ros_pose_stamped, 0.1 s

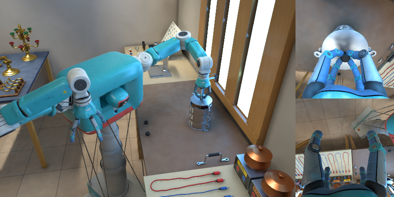R 314 -300 1162, 0 0 -100, 0 100 0, 126, tips 0 -73 123, 72 0 123, 0 72 123, -72 0 123. L 364 432 981, 2 0 -100, 92 40 2, 17, tips 0 15 123, 13 0 122, 0 -15 123, -17 0 123. Base. Camera 986 -666 1761, -59 61 -54, 73 68 -3
right_pose: {position: {x: 0.3142, y: -0.3004, z: 1.1618}, orientation: {x: 0.000, y: -1.000, z: -0.002, w: 0.001}}
right_gripper: {position: 0.1261}
right_thumb: {thumb_x: 0.0000, thumb_y: -0.0726, thumb_z: 0.1232}
right_index: {index_x: 0.0724, index_y: 0.0000, index_z: 0.1233}
right_middle: {middle_x: 0.0000, middle_y: 0.0724, middle_z: 0.1233}
right_ring: {ring_x: -0.0724, ring_y: 0.0000, ring_z: 0.1233}
left_pose: {position: {x: 0.3644, y: 0.4321, z: 0.9814}, orientation: {x: 0.550, y: 0.835, z: 0.004, w: 0.010}}
left_gripper: {position: 0.0168}
left_thumb: {thumb_x: 0.0000, thumb_y: 0.0149, thumb_z: 0.1226}
left_index: {index_x: 0.0132, index_y: 0.0000, index_z: 0.1223}
left_middle: {middle_x: 0.0000, middle_y: -0.0153, middle_z: 0.1228}
left_ring: {ring_x: -0.0171, ring_y: 0.0000, ring_z: 0.1227}
base: {forward: 0.0000, left: 0.0000, turn_left: 0.000}

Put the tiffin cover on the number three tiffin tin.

right_pose: {position: {x: 0.3140, y: -0.3005, z: 1.1618}, orientation: {x: 0.000, y: -1.000, z: -0.002, w: 0.001}}
left_pose: {position: {x: 0.3643, y: 0.4314, z: 0.9761}, orientation: {x: 0.550, y: 0.835, z: 0.004, w: 0.011}}
left_gripper: {position: 0.0020}
left_thumb: {thumb_x: 0.0000, thumb_y: -0.0018, thumb_z: 0.1128}
left_index: {index_x: -0.0068, index_y: -0.0020, index_z: 0.1103}
left_middle: {middle_x: 0.0020, middle_y: 0.0087, middle_z: 0.1078}
left_ring: {ring_x: 0.0077, ring_y: -0.0010, ring_z: 0.1078}
base: {forward: 0.0002, left: 0.0000, turn_left: 0.000}
